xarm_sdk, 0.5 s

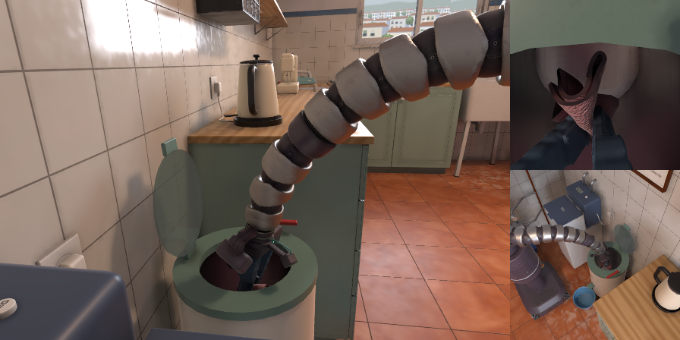R 360 614 510, 10 23 -97, -91 42 1, 7. Camera -290 470 1048, 94 16 -31, 15 -99 -3
arm.set_servo_cartesian([360.3, 613.6, 510.4, 179.5, 14.4, -115.1])
arm.set_gripper_position(52)

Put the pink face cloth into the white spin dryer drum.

arm.set_servo_cartesian([360.2, 612.9, 510.5, 179.5, 14.4, -114.7])
arm.set_gripper_position(346)
